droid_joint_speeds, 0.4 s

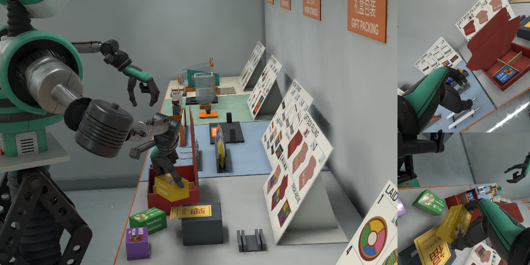R joints 28 74 -56 128 81 -40 -63, 338 -155 157, 36 4 -93, -11 99 -1, 87, tips 15 -5 124, 24 98 125, 7 98 125, -10 43 56, -22 41 51. L joints 31 87 -33 124 83 -52 6, 418 278 293, -1 0 -100, -87 50 0, 45, tips 15 -17 125, 24 -77 126, 7 -77 126, -10 -41 66, -21 -39 59. Torso joints 405. Base. Camera -185 -1552 697, 39 88 -26, 91 -42 -6

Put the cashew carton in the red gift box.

[0.00, 0.01, 0.00, -0.02, 0.04, 0.01, -0.04, 0.24, 0.000, 0.000, 0.000, 0.000, 0.000, 0.000, 0.000, 0.000, 0.000, 0.000, 0.000, 0.000, 0.000, 0.000, 0.000, 0.01, -0.04, 0.00, 0.00, -0.03, -0.04, 0.02, 0.54, 0.000, 0.000, 0.000, 0.000, 0.000, 0.000, 0.000, 0.000, 0.000, 0.000, 0.000, 0.000, 0.000, 0.000, 0.000, 0.000, -0.013, 0.127, -0.202]
